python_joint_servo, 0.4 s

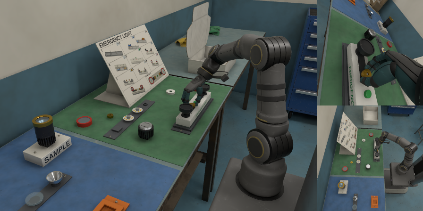R joints 39 8 -10 106 40 74 -109, 368 -189 842, -1 0 -100, 69 72 -1, 20, tips 14 22 105, 20 54 105, 5 54 106. Torso joints 353. Base. Camera 59 757 1357, 38 -80 -47, -90 -44 1
arm.servo_j([0.677, 0.145, -0.174, 1.854, 0.692, 1.290, -1.903])
arm.gripper.move(0.020)
arm.move_thumb(0.014, 0.022, 0.105)
arm.move_index(0.020, 0.054, 0.105)
arm.move_middle(0.005, 0.054, 0.106)
torso.move(0.353)
base.move(0.000, 0.000, 0.000)

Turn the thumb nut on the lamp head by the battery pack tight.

arm.servo_j([0.760, 0.202, -0.079, 1.784, 0.655, 1.378, -2.003])
arm.gripper.move(0.004)
arm.move_thumb(0.014, 0.033, 0.101)
arm.move_index(0.019, 0.054, 0.104)
arm.move_middle(0.005, 0.052, 0.103)
